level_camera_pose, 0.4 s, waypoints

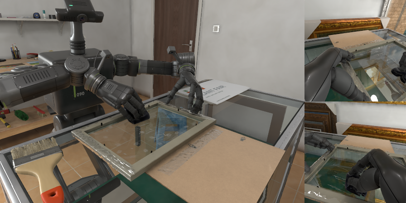R -36 255 578, 57 78 27, 66 -23 -71, 6, tips 16 33 125, 21 53 126, 6 56 127, -12 52 121, -27 49 109. L 95 259 640, -49 73 -48, -58 14 80, 96, tips 15 12 122, 21 -106 124, 4 -106 125, -13 -108 121, -28 -104 102. Camera 296, 0 36 93, 100 -1 0
R491564395557578527566477429006t500500500i500500500m500500500r500500500l500500500 L524565410451573452442514580096t500500500i500500500m500500500r500500500l500500500

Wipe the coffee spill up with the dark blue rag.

R502564408556578528566478428000t503536483i498480491m499488494r500497499 L524566410452573451441514580088t494495501r499502501
